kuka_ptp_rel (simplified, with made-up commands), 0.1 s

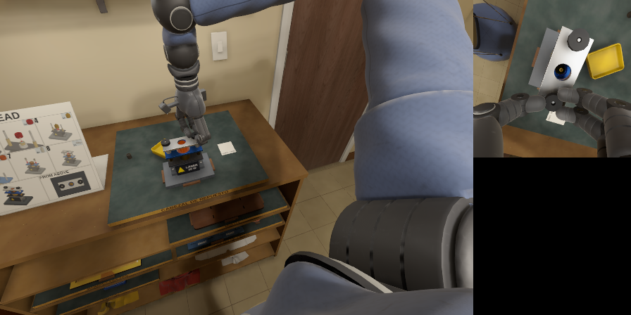R joints 127 46 -118 126 -75 17 165, 626 -243 166, 4 -1 -100, 100 3 4, 15, tips 0 -21 158, 15 17 159, -15 16 159. Torso joints 629. Base. Camera 122 -53 588, 58 -41 -70, -57 -82 0

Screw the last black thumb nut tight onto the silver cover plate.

PTP_REL {A1 0.76, A2 -0.22, A3 -0.98, A4 0.02, A5 0.79, A6 0.21, A7 -1.25}
GRIP(16.6)
SET_thumb({thumb_x 0.0, thumb_y -1.8, thumb_z -0.1})
SET_index({index_x 0.0, index_y 1.5, index_z -0.1})
SET_middle({middle_x 0.0, middle_y 1.5, middle_z -0.1})
